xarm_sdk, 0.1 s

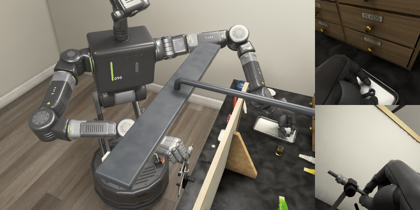R 622 68 896, 43 48 -77, 57 52 64, 0, tips 16 40 124, 17 52 125, 7 45 63, -10 43 56, -22 42 51. L 539 630 773, 54 6 -84, 11 -99 0, 12, tips 16 -28 124, 16 -66 125, 7 -44 74, -10 -40 65, -21 -39 59. Camera 1148 -219 1597, -74 27 -61, 34 94 0
right.set_servo_cartesian([621.8, 68.3, 895.9, 140.1, -2.7, 134.7])
right.set_gripper_position(0)
right.move_thumb(15.5, 39.8, 124.3)
right.move_index(16.7, 51.9, 124.9)
right.move_middle(6.6, 44.8, 62.8)
right.move_ring(-10.4, 42.7, 55.9)
right.move_little(-22.0, 42.1, 51.0)
left.set_servo_cartesian([539.3, 629.7, 772.6, 179.8, -32.7, 6.3])
left.set_gripper_position(103)
left.move_thumb(15.6, -28.3, 124.1)
left.move_index(15.5, -66.1, 124.9)
left.move_middle(6.6, -43.7, 73.6)
left.move_ring(-10.1, -40.1, 65.5)
left.move_little(-21.4, -39.3, 59.4)

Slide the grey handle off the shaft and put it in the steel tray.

right.set_servo_cartesian([621.0, 67.1, 898.4, 140.0, -2.7, 134.7])
right.set_gripper_position(2)
right.move_thumb(15.8, 61.1, 115.3)
right.move_index(19.6, 33.6, 116.3)
right.move_middle(6.6, 44.8, 62.7)
right.move_ring(-9.7, 42.4, 56.0)
right.move_little(-21.6, 42.1, 51.0)
left.set_servo_cartesian([531.6, 628.6, 797.6, 180.0, -33.3, 5.7])
left.set_gripper_position(109)
left.move_thumb(14.7, -27.2, 124.7)
left.move_index(15.2, -65.8, 125.4)
left.move_middle(6.6, -43.7, 74.7)
left.move_ring(-10.2, -39.9, 66.6)
left.move_little(-20.3, -39.1, 59.6)
